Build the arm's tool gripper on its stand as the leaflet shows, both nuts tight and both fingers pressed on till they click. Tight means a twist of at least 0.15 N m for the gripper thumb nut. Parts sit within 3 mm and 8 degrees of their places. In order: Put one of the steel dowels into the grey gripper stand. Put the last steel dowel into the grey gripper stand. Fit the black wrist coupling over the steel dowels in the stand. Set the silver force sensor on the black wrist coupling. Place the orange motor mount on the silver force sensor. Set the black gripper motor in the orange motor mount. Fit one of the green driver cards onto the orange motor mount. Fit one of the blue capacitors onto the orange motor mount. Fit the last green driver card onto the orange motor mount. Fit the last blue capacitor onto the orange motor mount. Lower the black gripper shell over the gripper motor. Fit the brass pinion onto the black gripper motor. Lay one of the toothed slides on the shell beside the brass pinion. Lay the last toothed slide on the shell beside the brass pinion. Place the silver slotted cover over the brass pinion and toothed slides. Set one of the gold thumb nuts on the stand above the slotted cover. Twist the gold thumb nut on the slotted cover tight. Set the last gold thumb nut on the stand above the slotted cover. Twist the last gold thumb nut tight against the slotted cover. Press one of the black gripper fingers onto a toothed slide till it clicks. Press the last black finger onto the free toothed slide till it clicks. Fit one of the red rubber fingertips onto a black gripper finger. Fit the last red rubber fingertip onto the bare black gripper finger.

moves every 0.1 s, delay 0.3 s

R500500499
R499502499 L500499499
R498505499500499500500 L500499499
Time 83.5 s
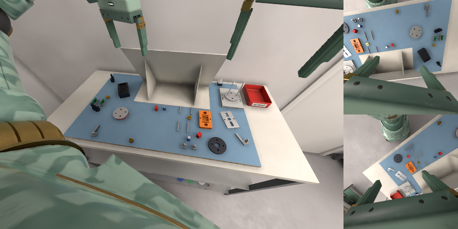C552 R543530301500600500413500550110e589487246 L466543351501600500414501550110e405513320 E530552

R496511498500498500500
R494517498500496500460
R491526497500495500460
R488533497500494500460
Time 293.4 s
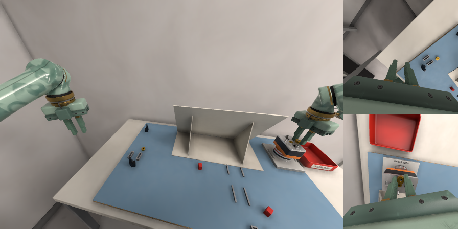C531 R642594345501600499509499400019e628542274 L410574338501600500593499538020e387544273 E492531

R500499500500556499500
R500499500500556500500
R500499500500555500500
R500499500500556499500
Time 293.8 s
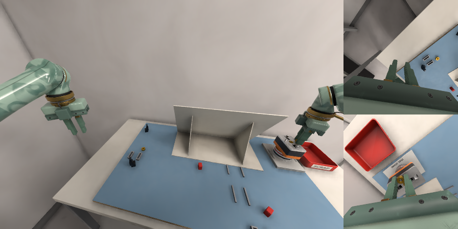C531 R642594345502600499434500425019e628543273 L410574338501600500593499538020e387543273 E492531

R500499500501556499500
R500499500501555499500
R500499500501541500500
R500499500500520500500
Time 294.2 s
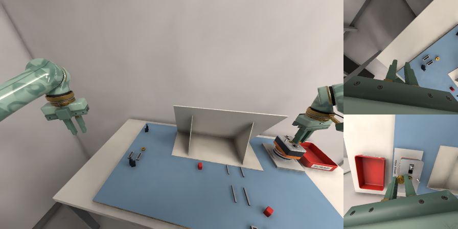C531 R642595345501600498400501496019e628544274 L410574338501600500593499538020e387543273 E492531

hold
hold
R500499500500500500515
R500499500500500500507
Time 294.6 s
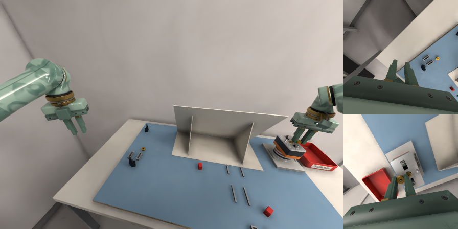C531 R642595345501600498409502542019e628545274 L410574338501600500593499538020e387543273 E492531

hold
hold
R500500499500494500500
R500500499500475500500e501495498
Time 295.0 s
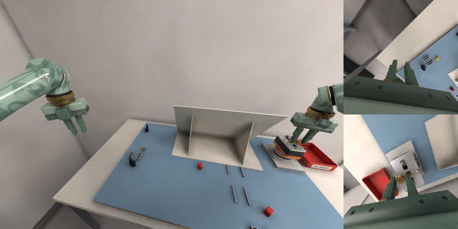C531 R642595345501600498410502543026e627545274 L410574338501600500593499538020e387543273 E492531

R500499499500456500500
R500499499500446500500
R500499499500444501500
R500500499500444501500
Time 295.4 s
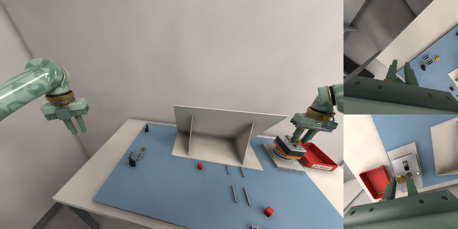C531 R642594344501600498402502520026e628544274 L410574337501600500593499538020e387543273 E492531

R500500500500445501500
R500500500500444500500
R500499500500444500500
R500499499500445500500
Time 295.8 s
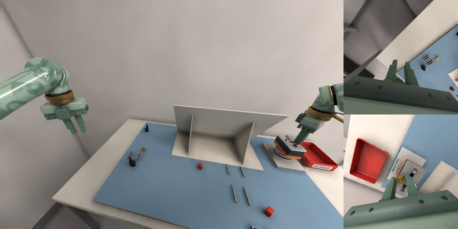C531 R642594344501600499417500444026e628543274 L410573337501600500593499538020e387543273 E492531

R500499499500445501500
R500500499500444501500
R500500500500444500500
R500499500500444500500
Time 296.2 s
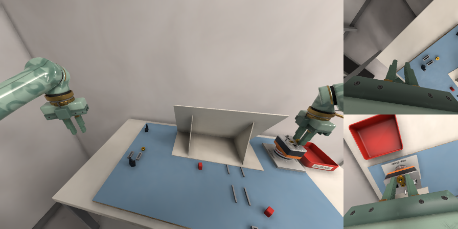C531 R642594344501600499483499401026e628542273 L410574337501600500593499538020e387543273 E492531

R500499499500445500500
R500499499500445501500
R500500499500444501500e500494500
R500500500500444501500
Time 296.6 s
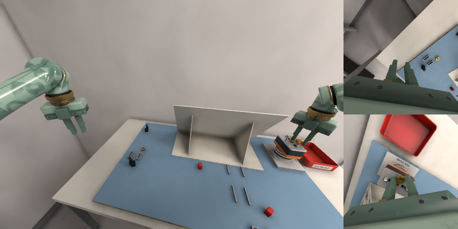C531 R642594344501600498560498420026e628541274 L410574337501600500593499538020e387543273 E492531

R500499500500445500500
R500500499500445500500
R500499499500444501500
R500499500500444501500
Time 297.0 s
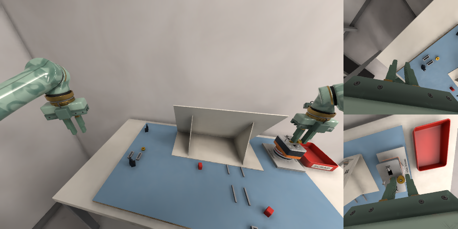C531 R642594345501600498599499488026e628540274 L410574338501600500593499538020e387543273 E492531

R500499500500444501500
R500500500500445500500
R500500499500444500500
R500499499500444501500
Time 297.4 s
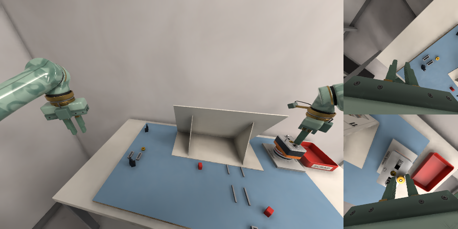C531 R642594345501600498577500563026e628539274 L410574338501600500593499538020e387543273 E492531

R500499499500445501500
R499500500500445501500
R500500499500455500474
R500499499500493500500
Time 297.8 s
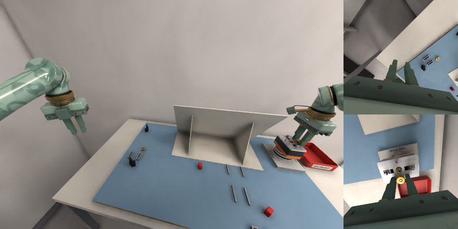C531 R642594344501600499507501600026e628539274 L410574338501600500593499538020e387543273 E492531

R500499500500532500500
R500499500500553500500
R500499500500556499500
R500499499500556499500
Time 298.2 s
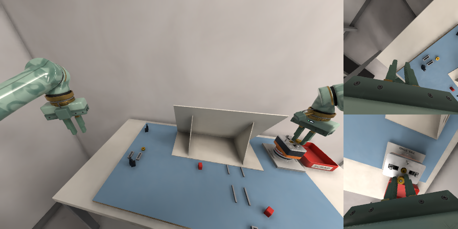C531 R642594344501600499472502596019e628538273 L410574337501600500593499538020e387543273 E492531

R500499499500556499500e500498500
R500499499500556500500
R500499499500555499500
R500499499500555499500
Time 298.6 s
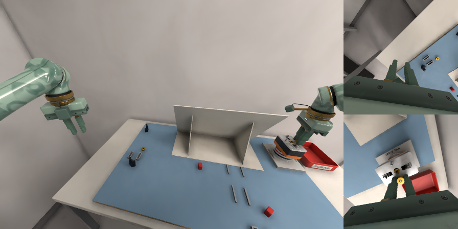C531 R642594344501600499550501586019e628539273 L410574337501600500593499538020e387543273 E492531

R500499499500556499500
R500499499500556499500
R500499499500556499500
R500499499500555499500
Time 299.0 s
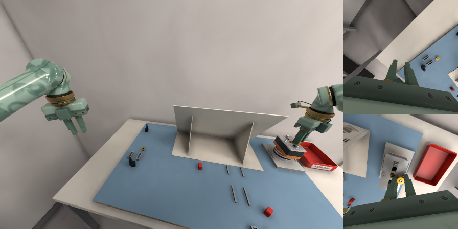C531 R642595345501600498597499523019e627540274 L410574338501600500593499538020e387544273 E492531

R499499498500555499500
R499499499500556499500
R499499499500556499500
R499499499500556500500
